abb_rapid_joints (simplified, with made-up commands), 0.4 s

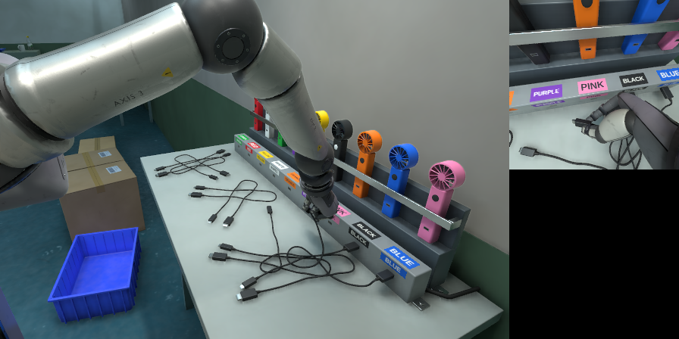R joints 120 17 15 86 -18 -16 65, 585 -105 877, -2 69 -72, 63 -55 -54, 0, tips 11 31 105, 13 47 106, 6 38 53, -8 36 48. Torso joints 780. Base. Camera 170 -573 1269, 45 78 -43, 87 -49 1
MoveAbsJ [119.6,17.0,14.9,85.8,-18.5,-15.7,65.0], v10, fine, tool0;
g_MoveTo 0.0;
Set_thumb [11.4,30.5,104.7];
Set_index [13.4,46.6,106.1];
Set_middle [5.6,38.0,53.1];
Set_ring [-8.1,35.8,47.7];
Set_torso [779.7];
Set_base [0.0,0.0,0.0];

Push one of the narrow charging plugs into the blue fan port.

MoveAbsJ [118.3,24.8,15.1,76.2,-6.6,-34.0,75.5], v150, fine, tool0;
Set_thumb [13.4,37.8,102.7];
Set_index [14.7,38.4,103.0];
Set_middle [5.7,36.8,55.2];
Set_ring [-8.1,35.8,48.7];
